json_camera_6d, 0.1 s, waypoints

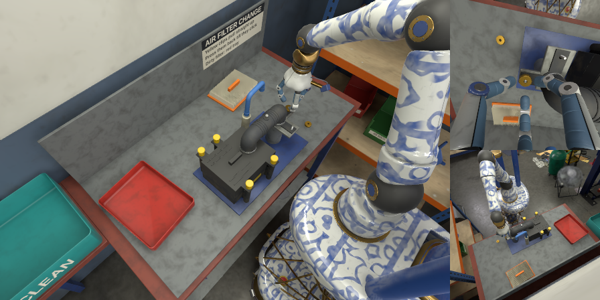R 230 -168 967, -1 53 85, -89 38 -24, 36, tips 0 -27 147, 23 13 146, -23 13 147. Base. Camera 1725, 1 -53 -85
{"arm": {"position": [0.230, -0.168, 0.967], "rotation": [0.449, 0.759, -0.472, -0.894, 0.377, -0.243], "gripper": 0.036, "thumb": [0.000, -0.027, 0.147], "index": [0.023, 0.013, 0.146], "middle": [-0.023, 0.013, 0.147]}, "base": [0.000, 0.000, 0.000]}

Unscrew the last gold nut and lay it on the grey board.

{"arm": {"position": [0.229, -0.162, 0.979], "rotation": [0.445, 0.761, -0.472, -0.896, 0.373, -0.242], "gripper": 0.036, "thumb": [0.000, -0.026, 0.147], "index": [0.022, 0.013, 0.146], "middle": [-0.022, 0.013, 0.147]}, "base": [0.000, 0.000, -0.001]}
